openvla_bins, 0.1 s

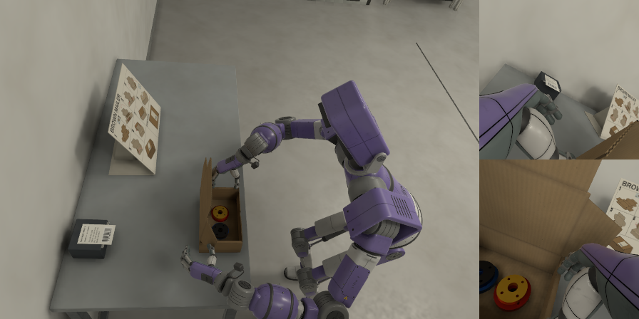R -59 103 1443, -8 80 59, -100 -6 -5, 74, tips 17 3 124, 22 94 125, 4 91 126, -13 92 122. L -136 298 1212, -19 -51 84, 98 -6 19, 55, tips 16 -13 125, 21 -84 125, 4 -84 125, -12 -84 121. Base. Camera 2054, 11 -63 -77

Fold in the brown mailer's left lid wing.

128 128 128 128 128 128 199 127 127 129 128 128 128 128 128 128 128 128 128 132 124 132 127 135 137 155 128 128 128 128 128 128 128 128 128 128 128 128 128 128 128
